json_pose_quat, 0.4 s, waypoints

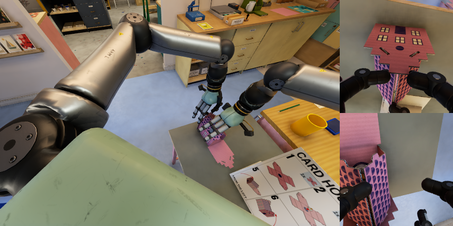R 434 -43 149, -29 22 -93, -74 56 36, 58, tips 0 -39 136, 23 103 129, 0 37 137, -23 100 131. L 523 19 137, -18 -19 -97, 80 -60 -3, 17, tips 0 21 129, 23 -79 145, 0 -14 130, -23 -78 145. Base. Camera 119 34 653, 49 27 -83, 48 -88 0
{"right": {"position": [0.434, -0.043, 0.149], "rotation": [0.080, 0.439, -0.880, -0.165], "gripper": 0.058, "thumb": [0.000, -0.039, 0.136], "index": [0.023, 0.103, 0.129], "middle": [0.000, 0.037, 0.137], "ring": [-0.023, 0.100, 0.131]}, "left": {"position": [0.523, 0.019, 0.137], "rotation": [0.046, 0.887, 0.443, -0.124], "gripper": 0.017, "thumb": [0.000, 0.021, 0.129], "index": [0.023, -0.079, 0.145], "middle": [0.000, -0.014, 0.130], "ring": [-0.023, -0.078, 0.145]}, "base": [0.000, 0.000, 0.000]}

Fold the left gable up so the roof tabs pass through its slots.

{"right": {"position": [0.433, -0.042, 0.141], "rotation": [0.084, 0.437, -0.878, -0.175], "thumb": [0.000, -0.038, 0.135], "index": [0.023, 0.103, 0.128], "ring": [-0.023, 0.104, 0.128]}, "left": {"gripper": 0.002, "thumb": [0.000, 0.018, 0.127], "index": [0.023, -0.078, 0.145], "middle": [0.000, -0.007, 0.126], "ring": [-0.023, -0.079, 0.145]}}
